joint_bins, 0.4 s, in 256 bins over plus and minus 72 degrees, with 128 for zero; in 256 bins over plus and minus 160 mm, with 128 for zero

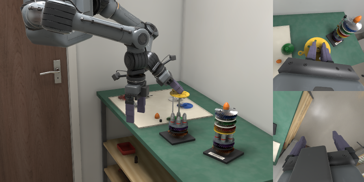R joints 103 47 -117 107 -71 3 149, 463 -266 309, 0 0 -100, 0 -100 0, 94. L joints 45 45 -92 117 48 -90 -119, 489 213 255, 66 30 -69, 41 -91 0, 19. Torso joints 731. Base. Camera 1002 -1564 893, -36 87 -33, 92 38 0

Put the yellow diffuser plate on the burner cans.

128 128 128 128 128 128 128 255 112 125 148 126 130 131 113 0 128 128 128 128
